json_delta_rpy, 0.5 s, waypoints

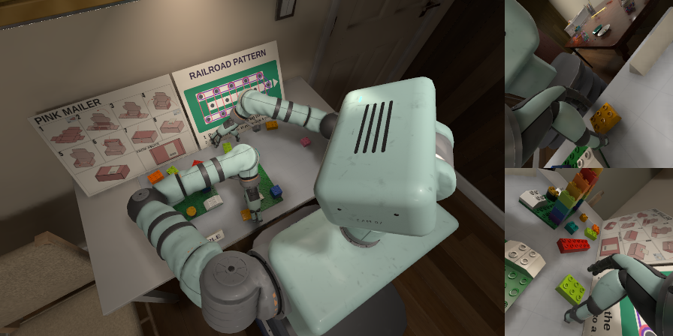R 550 18 54, 0 0 -100, 23 97 0, 77, tips 13 -5 104, 18 84 106, 3 86 105. L 265 71 42, -1 0 -100, 99 -14 -1, 55, tips 12 -5 104, 18 -73 105, 3 -74 105. Base. Camera 35 232 798, 42 -28 -86, -50 -86 4

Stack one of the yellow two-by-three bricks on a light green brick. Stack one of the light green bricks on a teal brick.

{"right": {"position": {"x": 0.2, "y": -0.3, "z": -28.6}, "rotation": {"roll": 0.0, "pitch": 0.2, "yaw": 0.0}, "grip": 0.40, "thumb": {"thumb_x": 0.0, "thumb_y": 25.4, "thumb_z": 0.5}, "index": {"index_x": 0.0, "index_y": -19.9, "index_z": -0.4}, "middle": {"middle_x": 0.0, "middle_y": -23.9, "middle_z": 0.0}}, "left": {"position": {"x": 0.2, "y": 1.1, "z": -16.2}, "rotation": {"roll": 0.0, "pitch": 0.0, "yaw": 0.1}, "grip": 0.31, "thumb": {"thumb_x": 0.0, "thumb_y": -13.3, "thumb_z": 0.1}, "index": {"index_x": 0.0, "index_y": 13.2, "index_z": 0.1}, "middle": {"middle_x": 0.0, "middle_y": 15.9, "middle_z": 0.1}}, "base": {"forward": 0.2, "left": 0.5, "turn_left": 0.0}}
